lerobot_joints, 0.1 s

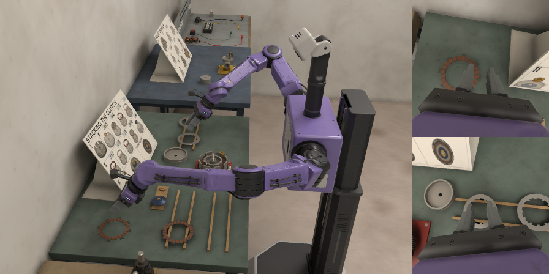R joints 144 60 35 123 66 52 34, 544 -235 77, 59 16 -79, 26 -97 0, 30. L joints 111 43 58 70 83 50 10, 737 329 59, 62 -5 -79, -8 -100 0, 30. Torso joints 615. Base. Camera 332 1481 1065, 7 -85 -52, -100 -8 1
{"right_j1.pos": 144.3, "right_j2.pos": 59.8, "right_j3.pos": 35.3, "right_j4.pos": 122.7, "right_j5.pos": 66.5, "right_j6.pos": 51.9, "right_j7.pos": 34.4, "right_grip.pos": 32, "left_j1.pos": 110.6, "left_j2.pos": 43.3, "left_j3.pos": 57.7, "left_j4.pos": 69.6, "left_j5.pos": 83.3, "left_j6.pos": 50.0, "left_j7.pos": 9.8, "left_grip.pos": 32, "t1.pos": 615.0, "forward.pos": 0.0, "left.pos": 0.0, "turn_left.pos": 0.0}

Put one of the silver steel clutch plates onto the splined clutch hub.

{"right_j1.pos": 144.0, "right_j2.pos": 61.7, "right_j3.pos": 33.2, "right_j4.pos": 120.1, "right_j5.pos": 64.8, "right_j6.pos": 52.0, "right_j7.pos": 34.6, "right_grip.pos": 32, "left_j1.pos": 110.6, "left_j2.pos": 43.3, "left_j3.pos": 57.7, "left_j4.pos": 69.6, "left_j5.pos": 83.3, "left_j6.pos": 50.0, "left_j7.pos": 9.8, "left_grip.pos": 32, "t1.pos": 615.1, "forward.pos": 0.0, "left.pos": 0.0, "turn_left.pos": 0.0}
